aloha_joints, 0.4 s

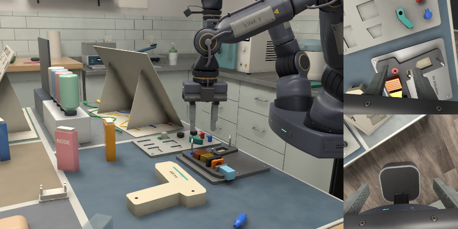R joints -29 28 6 80 -19 85 38, 444 -42 1102, 0 0 -100, 0 -100 0, 110. L joints 19 33 13 83 -30 65 -82, 518 329 938, 0 -1 -100, -100 -5 0, 44. Torso joints 495. Base. Camera 652 1169 1195, -6 -96 -26, -100 5 2
[0.326, 0.570, 0.227, 1.451, -0.515, 1.131, -1.432, 0.40, -0.499, 0.480, 0.106, 1.391, -0.338, 1.483, 0.663, 1.00, 0.495, 0.000, 0.000, 0.000]

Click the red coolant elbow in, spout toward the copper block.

[0.217, 0.598, 0.380, 1.613, -0.635, 1.089, -1.823, 0.16, -0.499, 0.480, 0.106, 1.391, -0.338, 1.483, 0.663, 1.00, 0.495, 0.000, 0.000, 0.000]
